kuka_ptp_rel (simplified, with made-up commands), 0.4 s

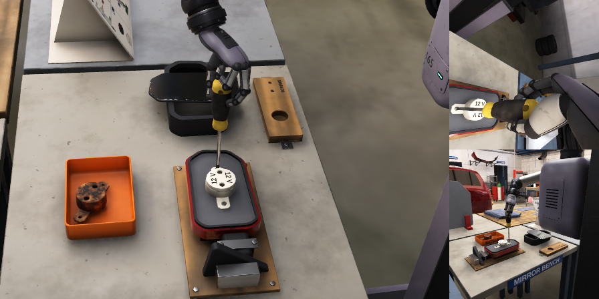R joints 113 45 58 95 149 66 64, 453 -69 227, 19 24 -95, -73 68 2, 25, tips 8 17 104, 20 53 105, 5 55 104, -8 36 47. Torso joints 809. Base. Camera 665 871 969, -17 -73 -67, -98 18 6

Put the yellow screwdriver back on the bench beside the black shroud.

PTP_REL {A1 -0.51, A2 -3.53, A3 2.52, A4 -5.37, A5 0.90, A6 10.66, A7 -8.15}
GRIP(10.2)
